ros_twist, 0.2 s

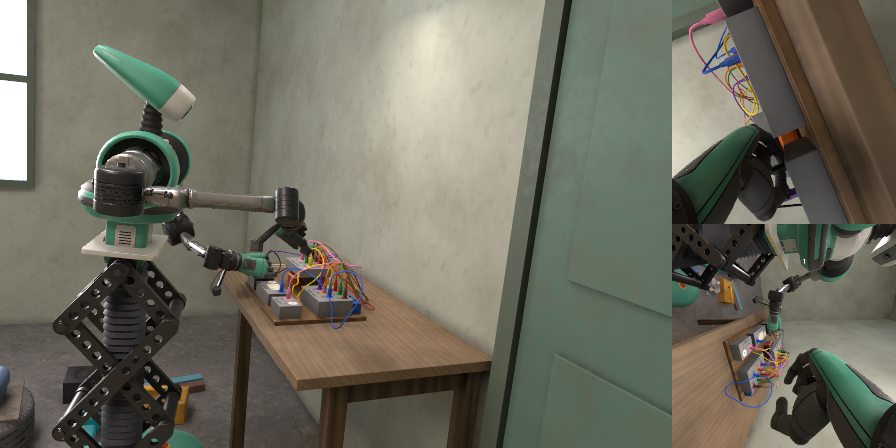R 435 -348 260, 61 40 -68, -46 88 11, 10, tips 17 30 106, 17 65 108, 6 43 74, -10 40 66, -21 39 60. L 391 163 64, 46 83 -31, -88 47 -4, 0, tips 12 -37 104, 18 -57 108, 7 -45 62, -11 -43 56, -23 -42 51. Base. Camera 263 -1630 545, 19 97 -16, 98 -18 9

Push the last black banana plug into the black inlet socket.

right_twist: {linear: {x: 0.000, y: 0.000, z: 0.000}, angular: {x: 0.00, y: 0.00, z: 0.00}}
right_gripper: {position: 0.010}
right_thumb: {thumb_x: 0.000, thumb_y: 0.000, thumb_z: 0.000}
right_index: {index_x: 0.000, index_y: 0.000, index_z: 0.000}
right_middle: {middle_x: 0.000, middle_y: 0.000, middle_z: 0.000}
right_ring: {ring_x: 0.000, ring_y: 0.000, ring_z: 0.000}
right_little: {little_x: 0.000, little_y: 0.000, little_z: 0.000}
left_twist: {linear: {x: 0.000, y: -0.001, z: 0.023}, angular: {x: 0.00, y: 0.00, z: 0.00}}
left_gripper: {position: 0.000}
left_thumb: {thumb_x: 0.000, thumb_y: 0.000, thumb_z: 0.000}
left_index: {index_x: 0.000, index_y: 0.000, index_z: 0.000}
left_middle: {middle_x: 0.000, middle_y: 0.000, middle_z: 0.000}
left_ring: {ring_x: 0.000, ring_y: 0.000, ring_z: 0.000}
left_little: {little_x: 0.000, little_y: 0.000, little_z: 0.000}
cmd_vel: {linear: {x: 0.000, y: 0.000}, angular: {z: 0.00}}
